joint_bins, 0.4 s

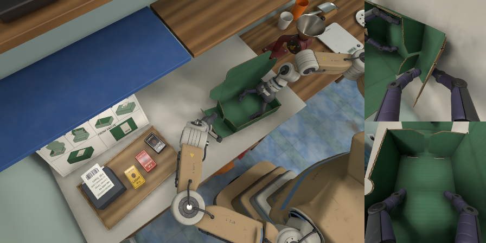R joints 91 25 -87 85 -55 12 161, 471 -35 868, 9 62 -78, 99 -13 1, 80, tips 0 -49 146, 0 48 147. L joints 101 41 -94 90 -55 19 75, 498 154 906, 19 -59 -79, -24 75 -62, 18, tips 0 19 147, 0 -16 146. Torso joints 400. Base. Camera 249 485 1874, 31 -22 -93, -57 -82 0

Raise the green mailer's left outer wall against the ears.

129 128 128 128 127 128 128 157 128 128 128 128 128 128 142 114 133 131 122 128 150 29 128 126 128 128 128 128 127 128 128 128
